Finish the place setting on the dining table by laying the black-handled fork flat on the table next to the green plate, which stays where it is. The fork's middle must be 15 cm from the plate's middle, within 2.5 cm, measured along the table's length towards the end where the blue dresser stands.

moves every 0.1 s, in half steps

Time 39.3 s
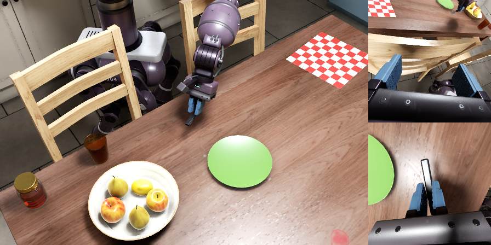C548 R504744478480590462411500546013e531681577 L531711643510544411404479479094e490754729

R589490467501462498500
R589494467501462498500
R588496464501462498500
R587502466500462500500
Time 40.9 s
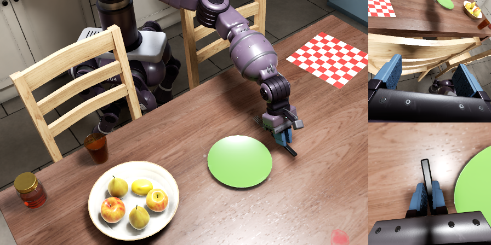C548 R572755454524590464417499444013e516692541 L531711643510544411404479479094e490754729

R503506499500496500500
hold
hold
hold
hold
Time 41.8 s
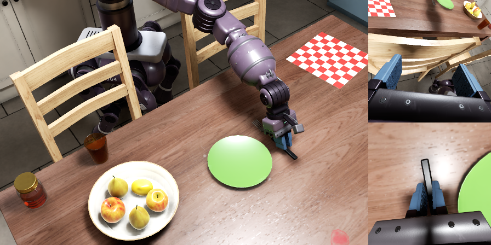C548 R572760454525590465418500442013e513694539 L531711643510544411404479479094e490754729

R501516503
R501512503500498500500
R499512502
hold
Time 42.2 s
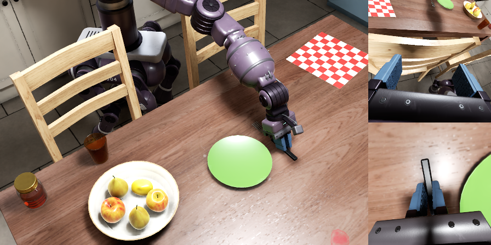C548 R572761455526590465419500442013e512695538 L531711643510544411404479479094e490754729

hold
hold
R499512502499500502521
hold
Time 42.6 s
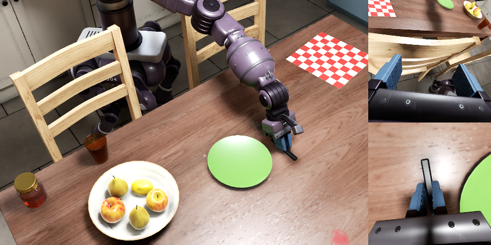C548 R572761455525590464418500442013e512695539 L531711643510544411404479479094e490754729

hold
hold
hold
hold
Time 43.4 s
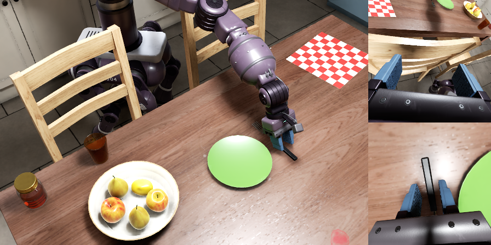C548 R571758455525590465419500442034e515694541 L531711643510544411404479479094e490754729

R482418523502500501540
R475412531503500503540
R467418534503500503540e542432562
R463424537503500503540e536434560
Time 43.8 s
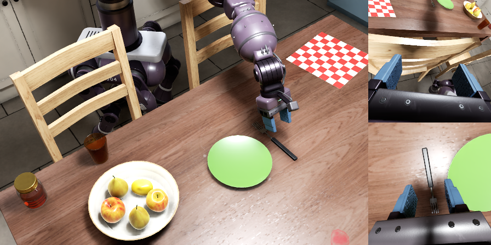C548 R565740462524591466419500442060e525681555 L531711643510544411404479479094e490754729

R462430536503500503540e528442554
R468452530503500503527e518460540
R480472518
R490488509
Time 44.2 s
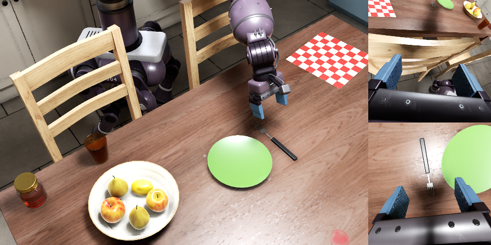C548 R559730467523592468419500442092e529671564 L531711643510544411404479479094e490754729

hold
hold
hold
hold
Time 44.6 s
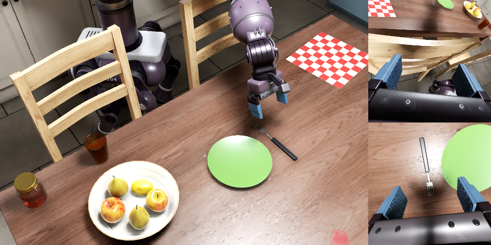C548 R559730467523592468419500442094e530671564 L531711643510544411404479479094e490754729

hold
hold
hold
hold
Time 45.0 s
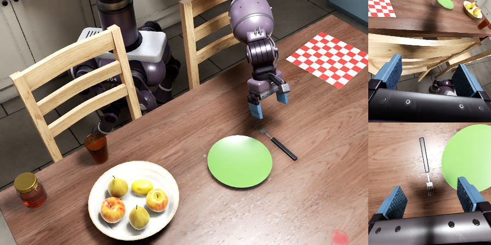C548 R559730467523592468419500442094e530671564 L531711643510544411404479479094e490754729

done
